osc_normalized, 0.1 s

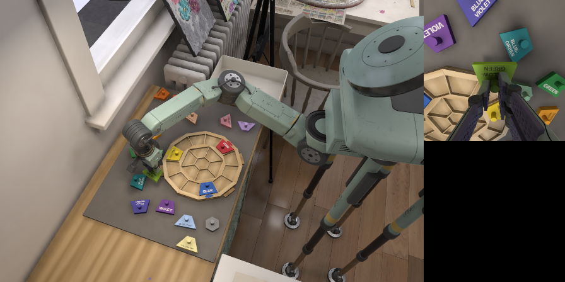R 783 122 99, -5 -13 -99, 89 -46 1, 12. Base. Camera 492 725 1172, 8 -57 -82, -99 -16 2

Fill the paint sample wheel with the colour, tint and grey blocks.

[-0.085, -0.074, -0.003, 0.014, -0.009, -0.259, 1.00, 0.000, 0.000, 0.000]
